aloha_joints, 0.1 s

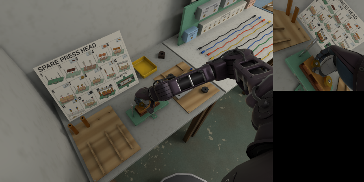R joints 17 64 -47 114 20 -58 69, 432 -292 68, 0 0 -100, 98 -21 0, 18, tips 11 23 104, 21 54 105, 6 53 105, -8 36 47, -18 35 43. Torso joints 759. Base. Camera 245 63 741, 30 -50 -81, -90 -44 -6
[0.291, 1.123, -0.821, 1.983, 0.345, -1.013, 1.198, 0.23, 0.011, 0.023, 0.104, 0.021, 0.054, 0.105, 0.006, 0.053, 0.105, -0.008, 0.036, 0.047, -0.018, 0.035, 0.043, 0.759, 0.000, 0.000, 0.000]

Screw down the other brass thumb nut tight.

[0.294, 1.119, -0.822, 1.982, 0.347, -1.019, 1.198, 0.25, 0.011, 0.021, 0.104, 0.021, 0.056, 0.105, 0.006, 0.055, 0.105, -0.008, 0.035, 0.047, -0.018, 0.035, 0.043, 0.759, 0.000, 0.000, 0.000]
